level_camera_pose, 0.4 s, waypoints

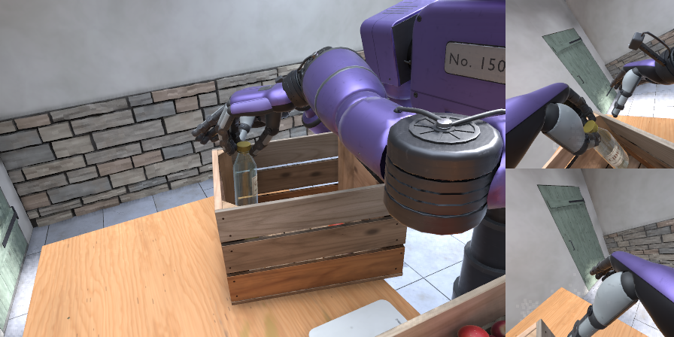R -178 466 1156, -66 51 -55, -69 -12 71, 168, tips 26 -19 216, 37 182 218, 7 183 219, -22 184 213, -49 181 180. L -67 412 974, -33 93 18, 86 37 -34, 31, tips 27 -52 217, 37 -110 219, 7 -109 219, -22 -105 213, -48 -108 191. Camera 727, -5 45 89, 99 11 0
R455617539434551445431488571168t500500500i500500500m500500500r500500500l500500500 L483603493467593518586537466031t500500500i500500500m500500500r500500500l500500500

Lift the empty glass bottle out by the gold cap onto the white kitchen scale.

R455616539 L486584490482594527566532432016t501480495i500510497m501508497
